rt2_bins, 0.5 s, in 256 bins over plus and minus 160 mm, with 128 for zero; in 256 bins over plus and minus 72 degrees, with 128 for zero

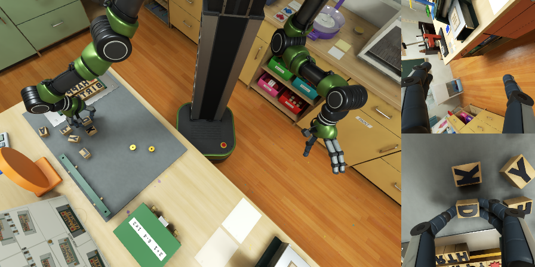R 250 -640 30, 0 0 -100, 61 -80 0, 35, tips 0 -27 145, 12 26 147, -12 26 146. L 495 294 251, 77 14 -62, -61 -9 -78, 126, tips 0 75 145, 12 -74 147, -12 -74 147. Base. Camera 679 -203 869, -41 10 -91, 2 99 10

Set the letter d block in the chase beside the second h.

0 128 128 146 122 125 128 213 128 128 128 128 127 128 128 126 128 128 128 128 128 128 128 0 128 128 128 128 128 128 128 128 128 128 128 128
